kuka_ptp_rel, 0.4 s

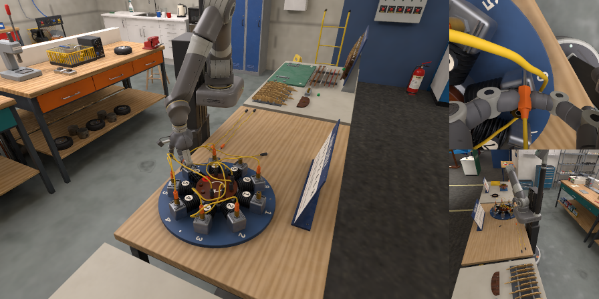R joints 69 37 -32 125 32 34 87, 9 -424 936, 1 1 -100, -66 75 0, 8, tips 0 -16 157, 30 96 176, 0 15 160, -30 96 175. Torso joints 868. Base. Camera 422 -1298 1644, -21 80 -56, 97 25 0

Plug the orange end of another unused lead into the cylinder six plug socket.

PTP_REL {A1 5.09, A2 -0.13, A3 0.61, A4 -8.74, A5 -13.67, A6 23.73, A7 -4.16}
GRIP(0.0)
